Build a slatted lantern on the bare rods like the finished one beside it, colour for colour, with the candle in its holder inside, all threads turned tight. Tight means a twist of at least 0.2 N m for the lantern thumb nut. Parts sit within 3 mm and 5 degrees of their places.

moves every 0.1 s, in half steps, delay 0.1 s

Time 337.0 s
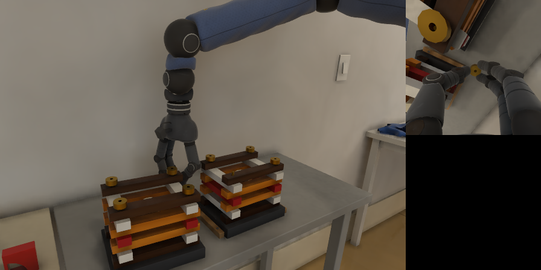C518 R487584425500600498415501553011t500484675i515518677m485517677e584459458

R516432490500432500500e515446488
R516448490500430500500e511454488
R518460491501430498500e508462488
R516468490501430498500e506468489
R517476489501430498500e506472489
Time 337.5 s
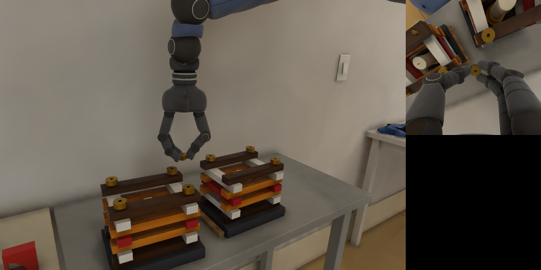C518 R491568423501600498400501493011t500484675i515518677m485517677e588444455

R517482489501430498500e505474491
R517486489500430500500e506476492
R517490489500430500500e506478492
R518494491501430498500e505484494
R516494490501430498500e505484494
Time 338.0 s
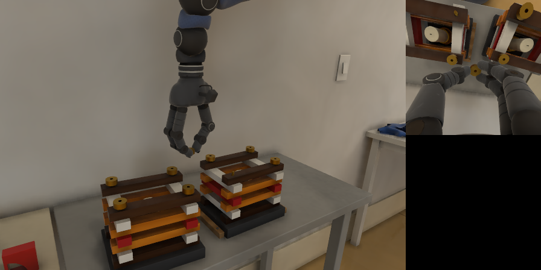C518 R496564421502600499426501433011t500484675i515518677m485517677e591436452

R516494490500430500500e506480492
R519496490500430500500
R517498489502430501500
R516498490502430501500e507484495
R519498490501430498500e508480493
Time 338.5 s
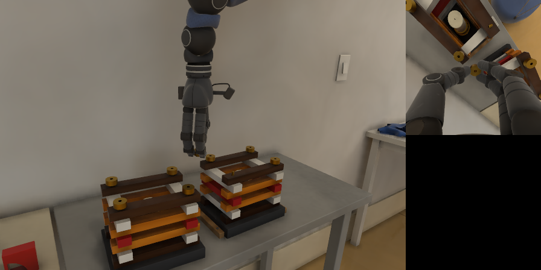C518 R501563419502600501483501401011t500484675i515518677m485517677e593431450

R517496489501430498500e510490498
R517496489500430500500e517516515
R519498490500430500500e518520518
R520500492500430500500e514504507
R516498490500430500500e512490499
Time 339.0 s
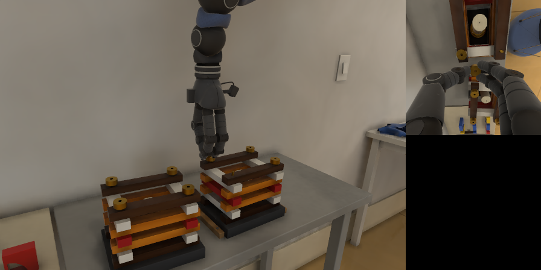C518 R506564417501600502548501412011t500484675i515518677m485517677e596430451

R515496488502430501500
R517498489502430501500
R519500490500430500500e519522519
R518498491501430498500e520526522
R520500492501432498500e517510511
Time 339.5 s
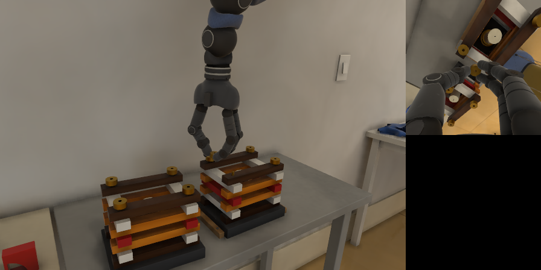C518 R511564415499600502594502467011t500484675i515518677m485517677e601430452

R517498489500430500500e515494501
R517498489500430500500e515492501
R517498489500430500500e515494501
R518498491500430500500e520514513
R517498493502430501500e524532524
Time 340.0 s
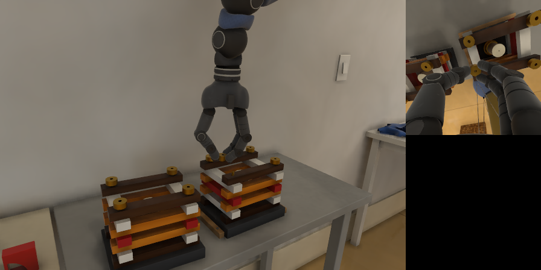C518 R515564413498600501597501525011t500484675i515518677m485517677e604427452

R518500491502430501500
R519500490500430500500
R517498489501430498500
R517498489501430498500e512492499
R517498489500430500500e513490497
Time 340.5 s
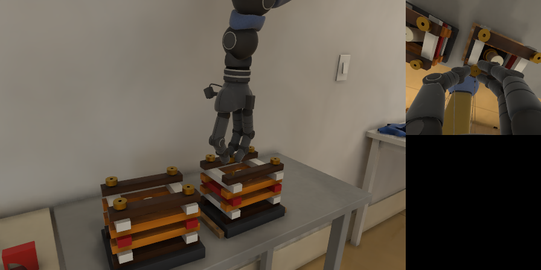C518 R520565411497600500555501584011t500484675i515518677m485517677e609429454

R518498491500430500500e516500504
R518500491500430500500t500517493e519530519
R518500491500430500500e519532521
R518500491500432500500
R514498489500438500500
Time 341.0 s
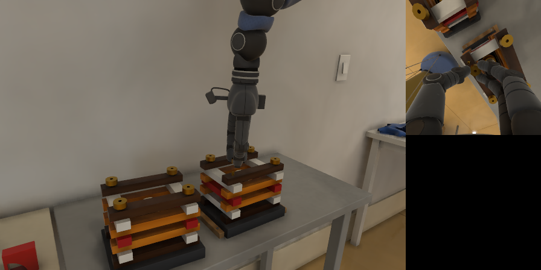C518 R525565409498600498498502600011t500483675i515518677m485517677e613432457

R512498490501452498500
R507498495503468499500
R505498496500484500500
hold
R499496497500500500500
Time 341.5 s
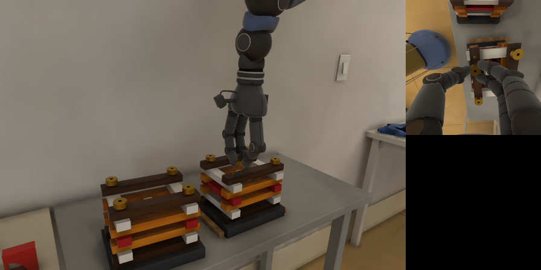C518 R527565408499600497460502592011t500483675i515517677m485517677e614432457

hold
hold
hold
R488500492
R478502486t500516493m500488495
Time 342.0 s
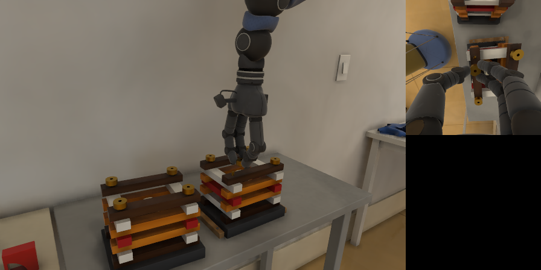C518 R527565408499600498460502592011t500483675i515517677m485517677e614431457

R476506485e471502494
R481510485
R489506490
hold
hold
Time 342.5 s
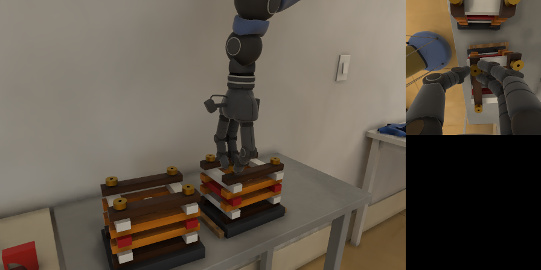C518 R522568405499600498460502592011t500483675i515517677m485517677e607432455

hold
R501500498
R499502497
R499504497
R500504496
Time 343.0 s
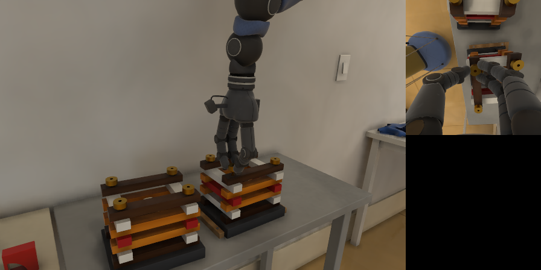C518 R522568405499600498460502592011t500483675i515517677m485517677e607432455

hold
R501498498
hold
hold
R499502497
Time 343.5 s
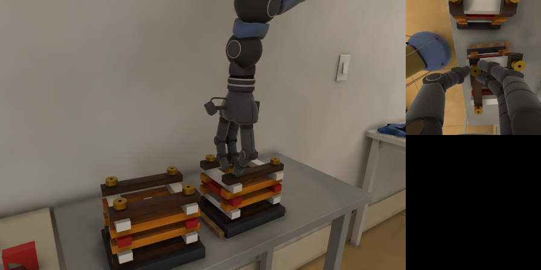C518 R522569405499600498460502592011t500483675i515517677m485517677e607433456

R499506497
hold
R501500498
Rt500518492
hold
Rt500517493m500489496
R499500497503500499500t500515494i500487495m500490497
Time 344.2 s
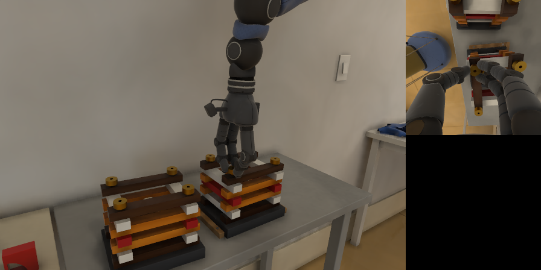C518 R522570405499600498460502592011t500483676i515517677m485516676e606433456

R499500497505506498500t500514494m500491497
R499500497504540497500t500514495i500488496m500492498
R497500496501578498500t500512495i500489496m500493498e495512504
R499500497498594499500i500490496
R498500499498598499500t500511496m500493498e503520511
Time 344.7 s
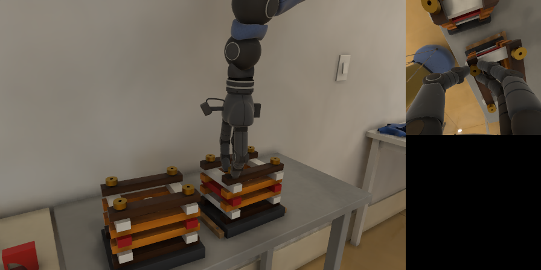C518 R522570405500600500497500600012t500482676i515517677m485516677e604434455

R498500499500598500500m500494498
R498500499500598500500i500491497e501516507
R498500499500600500500t500511496
R500500500500600500500
R500500500500598500500i500492497m500495498e505520512
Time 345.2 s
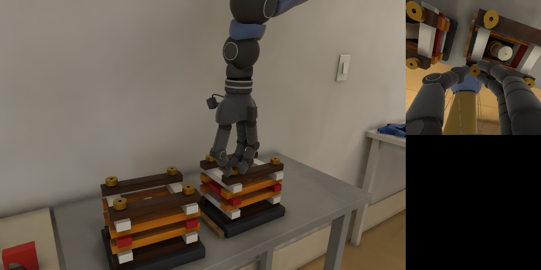C518 R521570405500600500578500563012t500482676i515517677m485516677e604437457

R500500500498598499500t500510496
R500500500500598500500e504516509
R502500501500598500500t500511496
R502500501500598500500e506518510
R502500501500600500500
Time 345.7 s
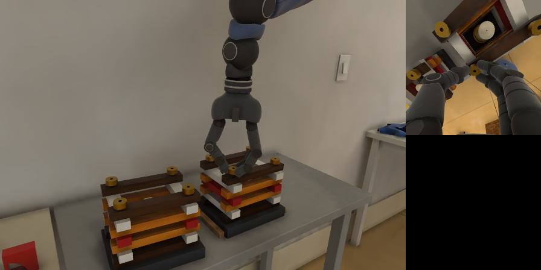C518 R521570406500600500597500477012t500482676i515517677m485516677e605441459

R504500500500600500500e507516508
R504498500498598499500
R504498500498598499500e507516508
R504498500500598500500
R505498498500598500500e507516508
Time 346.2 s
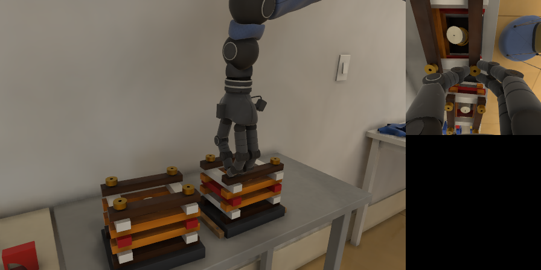C518 R521570407500600500541500409012t500482676i515517677m485517677e606445461

R505498498500598500500
R505498496498596499500e505514507
R505498496498594499500
R505498496500594500500
R505496496500594500500e506514505
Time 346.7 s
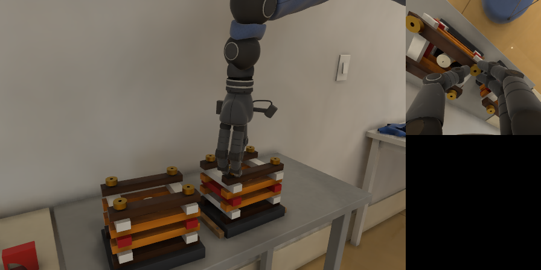C518 R522570407500600500454500411012t500482676i515517677m485517677e607448462

R503496495498594499500
R503496495498594499500e505516507
R503496495500594500500
R501496494500594500500e501508503
R501496494500594500500t500507497i500493497m500495498
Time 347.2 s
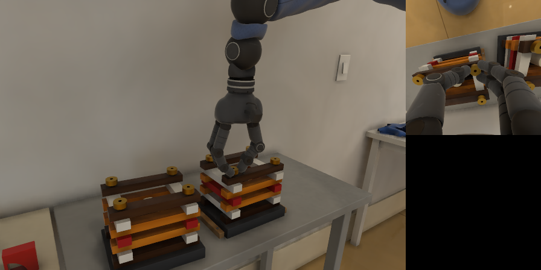C518 R523570406500600500402500479012t500483676i515518677m485517677e607451464

R501496494500594500500t500502499i500498499m500498499
R500496496499592502500t500499500i500501500m500501500e506514505
R500496496499564502500t500498500i500502500m500502500
R500496496500526500500t500497500i500503500m500504500
Rt500496500i500504500m500504500
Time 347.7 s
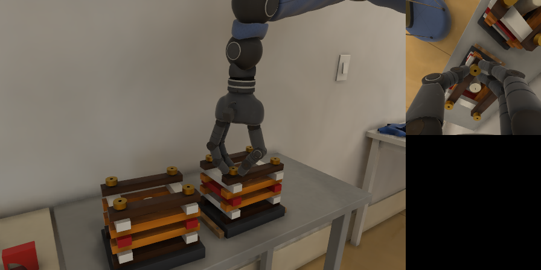C518 R523569405500600500413500549016t500481676i515520678m485519678e607453464

Rt500492500i500508500m500508500
R501498498500500500500t500493500i500506500m500506500
hold
hold
R499494497500488500500t500499500e502476492
